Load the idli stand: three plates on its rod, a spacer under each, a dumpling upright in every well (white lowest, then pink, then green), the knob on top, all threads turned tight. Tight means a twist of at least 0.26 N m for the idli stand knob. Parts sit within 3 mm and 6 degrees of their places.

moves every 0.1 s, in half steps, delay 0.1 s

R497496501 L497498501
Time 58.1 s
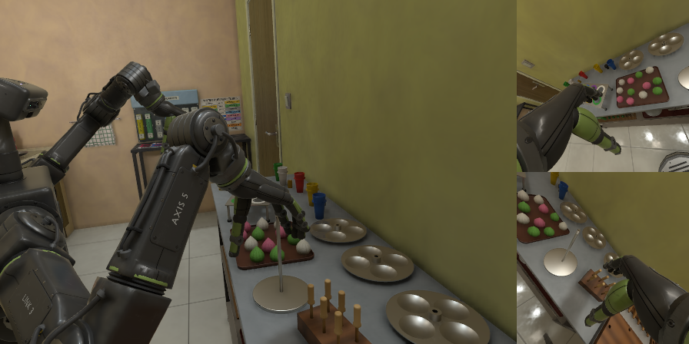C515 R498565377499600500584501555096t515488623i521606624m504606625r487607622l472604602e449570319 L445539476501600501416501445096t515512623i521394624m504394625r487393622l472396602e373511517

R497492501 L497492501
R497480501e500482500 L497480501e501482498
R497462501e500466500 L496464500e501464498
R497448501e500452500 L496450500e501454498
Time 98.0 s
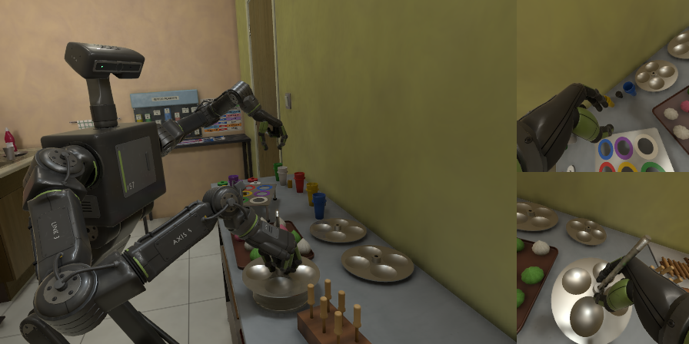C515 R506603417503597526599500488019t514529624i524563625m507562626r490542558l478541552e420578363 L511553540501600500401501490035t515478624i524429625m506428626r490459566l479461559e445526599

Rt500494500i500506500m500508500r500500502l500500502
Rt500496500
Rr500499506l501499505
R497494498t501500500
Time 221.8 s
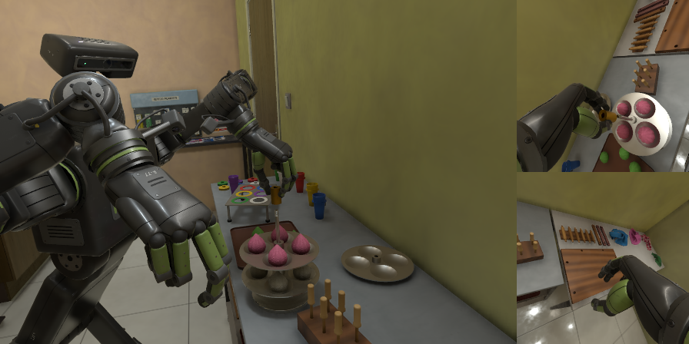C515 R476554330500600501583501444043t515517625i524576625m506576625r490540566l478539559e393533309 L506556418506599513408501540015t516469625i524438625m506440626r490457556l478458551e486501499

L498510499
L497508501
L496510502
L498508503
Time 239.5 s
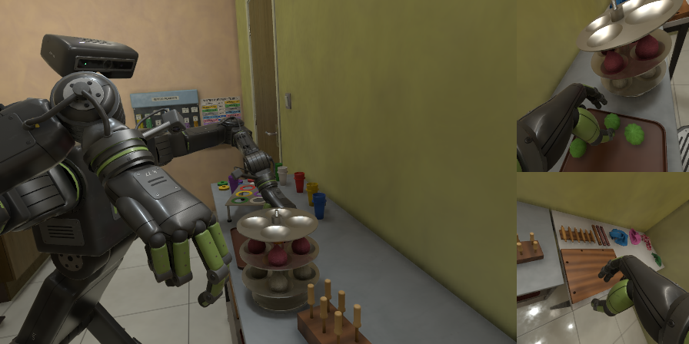C515 R476554331500600501583501444043t515517625i524576625m506576625r490540566l478539559e393533309 L506603455487598485428501569050t515486624i524421625m506421626r490460566l478461559e473539551

L497538501
L497526501
hold
L499502502
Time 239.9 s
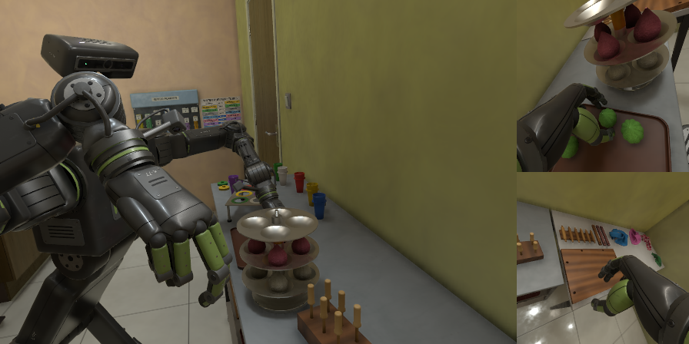C515 R476554331500600501583501444043t515517625i524576625m506576625r490540566l478539559e393533309 L506612455487598485428501569050t515486624i524421625m506421626r490460566l478461559e475543550

L499498502
Lt500494500i500505500m500505500
hold
Li500505500m500505500
Lt500496500i500505500m500505500
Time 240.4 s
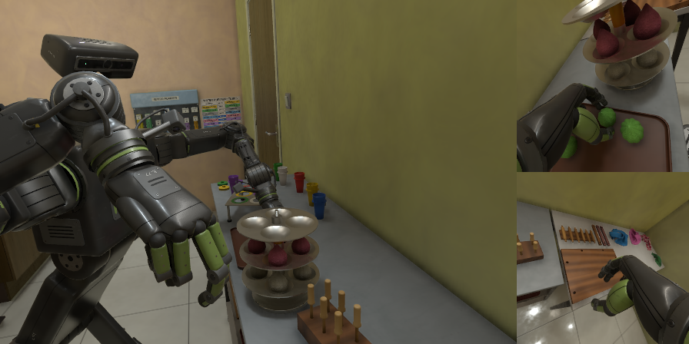C515 R476554331500600501583501444043t515517625i524576625m506576625r490540566l478539559e393533309 L506612455487598485428501569042t515482624i524424625m506425626r490460566l478461559e475543550

Lt500496500i500505500m500505500
Li500505500m500506500
Lt500496500i500505500m500506500
Lt500501500i500505500m500501500
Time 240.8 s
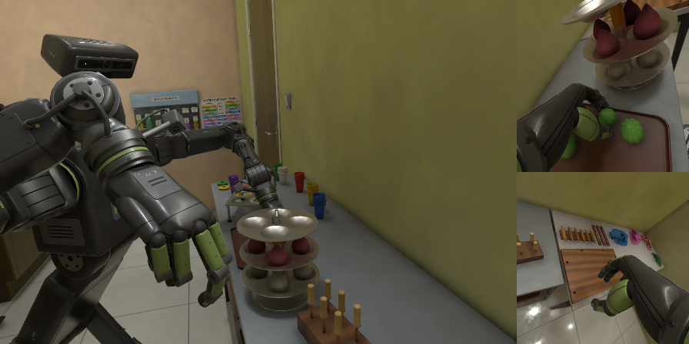C515 R476554331500600501583501444043t515517625i524576625m506576625r490540566l478539559e393533309 L506612455487598485428501569032t515478624i524430625m506430626r490460566l478461559e475543550

Li500506500
Lt500496500i499501500m500503499r500500499
Lt501494499r500499498l501500499
Li499500499m500503499l501500498
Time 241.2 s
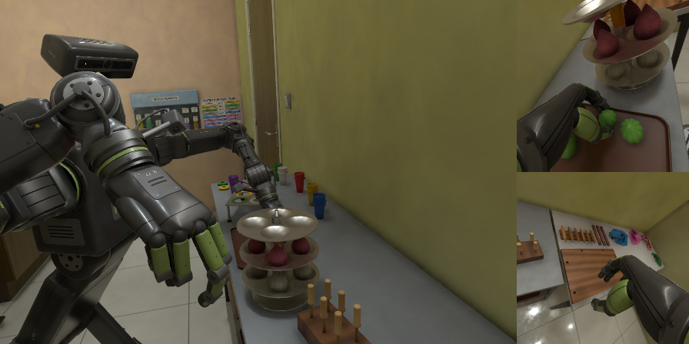C515 R476554331500600501583501444043t515517625i524576625m506576625r490540566l478539559e393533309 L506612455487598485428501569031t515479625i524434626m506432626r490460566l478461559e475543550

Lr500499498
Lr500500498l500500498
Lt500496500
L499490502
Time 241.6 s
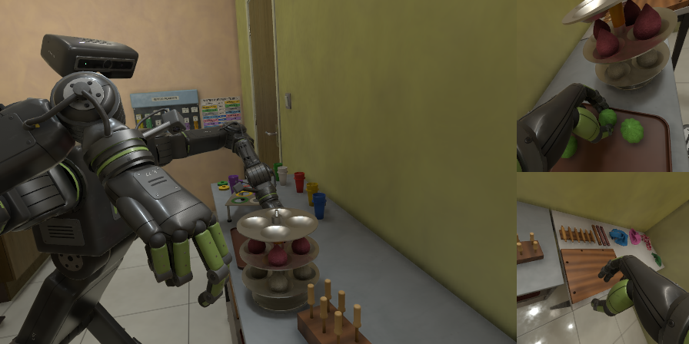C515 R476554331500600501583501444043t515517625i524576625m506576625r490540566l478539559e393533309 L506612455487598485427501569029t515477624i524433625m506433625r490459563l479461557e475543550

L499476502
L497454501
L497432501e492468505
L499414502e489460510
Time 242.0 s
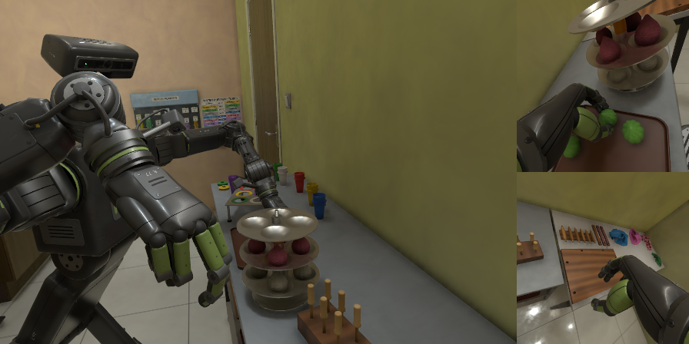C515 R476554331500600501583501444043t515517625i524576625m506576625r490540566l478539559e393533309 L506607455487598485428501569029t515477625i524433625m506433625r490459563l479461557e474541551

L499402502
L499396502
L497400501t499497499
L498396499
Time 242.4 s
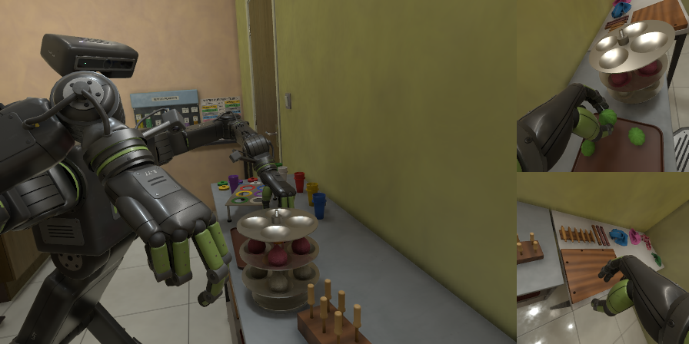C515 R476554331500600501583501444043t515517625i524576625m506576625r490540566l478539559e393533309 L506588456487598485427501569029t515477625i524433625m506433625r490459563l479461557e471533553

L499396497e497458493
L504408482
L513426454
L521452428
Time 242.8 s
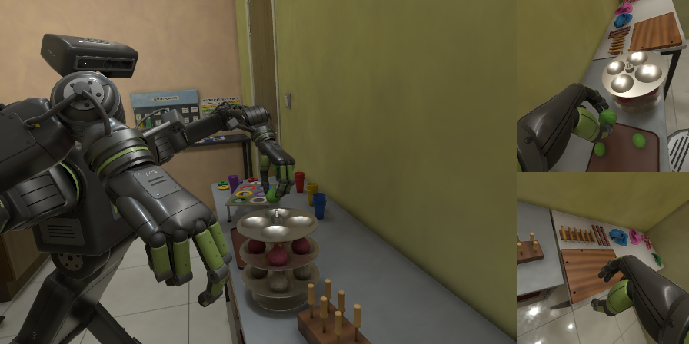C515 R476554331500600501583501444043t515517625i524576625m506576625r490540566l478539559e393533309 L507566454487598485427501569028t515477624i523433625m506433625r490459563l479461557e471525551

L528478411
L529496405
L527500404e547476407
L526498410
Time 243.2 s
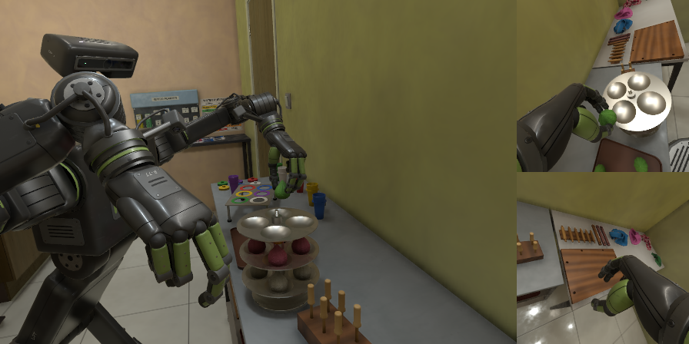C515 R476554330500600501583501444043t515517625i524576625m506576625r490540566l478539559e393533309 L512560436486598485428500569028t515476624i523433625m506433625r490459563l479461557e483519535

L524498416
L519506436
L511516464
L503516488
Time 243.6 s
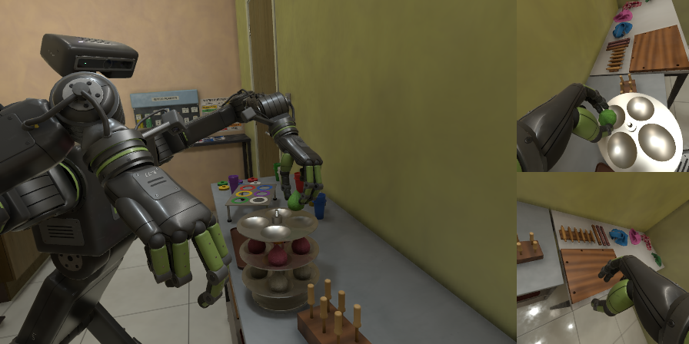C515 R476554330500600501583501444043t515517625i524576625m506576625r490540566l478539559e393533309 L518561418486598485428500569028t515476624i523433625m506433625r490459563l479461557e490516517

L500508500
hold
L498498503
hold
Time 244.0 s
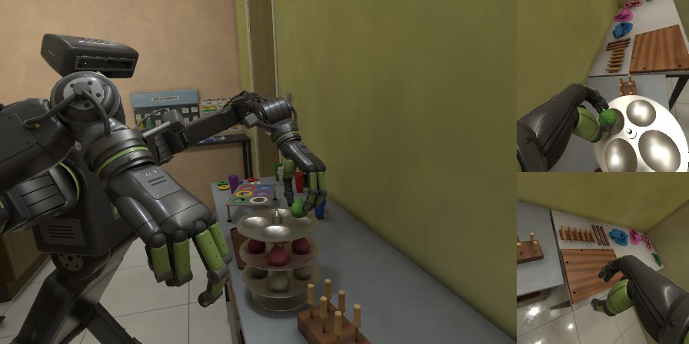C515 R476554331500600501583501444043t515517625i524576625m506576625r490540566l478539559e393533309 L519563416487598485427501569028t514476624i523433625m506433625r490459563l479461557e491517515

hold
L496506502
L496514502
L496518502
